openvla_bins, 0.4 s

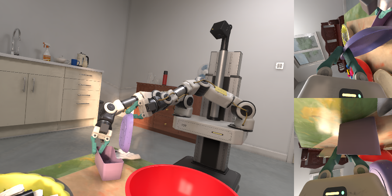R -188 201 686, -7 74 -67, 91 32 26, 2. L -64 58 681, -70 22 -67, 29 96 2, 0. Camera 774, 12 -99 -7

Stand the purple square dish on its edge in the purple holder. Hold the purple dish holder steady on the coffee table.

128 128 128 128 128 128 0 131 130 126 143 106 170 0
